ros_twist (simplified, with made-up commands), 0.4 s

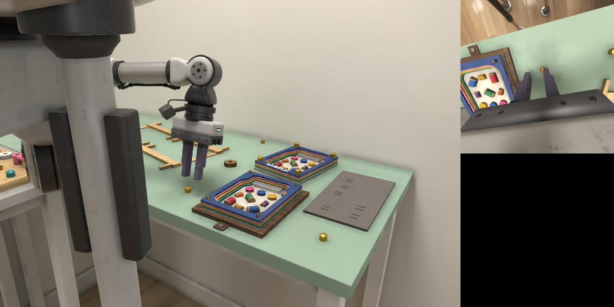R 491 -116 51, -22 7 -97, 35 94 -1, 25. Base. Camera -205 -377 371, 91 23 -35, 25 -97 1

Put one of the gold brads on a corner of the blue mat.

twist: {linear: {x: 0.000, y: 0.020, z: -0.024}, angular: {x: 0.01, y: 0.04, z: -0.02}}
gripper: {position: 0.025}
cmd_vel: {linear: {x: 0.000, y: 0.000}, angular: {z: 0.000}}
